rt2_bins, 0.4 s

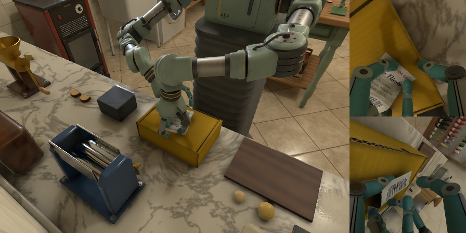R 469 -2 121, 1 83 -56, 1 56 83, 38, tips 0 -32 145, 22 13 147, -22 12 146. L 566 6 101, 3 -1 -100, 100 2 3, 38, tips 0 27 146, 23 -14 146, -23 -13 147. Base. Camera 948 294 662, -57 -40 -72, -56 83 -3

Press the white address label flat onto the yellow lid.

0 127 129 130 128 128 128 194 128 133 129 128 128 128 128 128 128 128 128 128 128 128 128 182 128 128 128 128 128 128 128 128 128 128 128 128
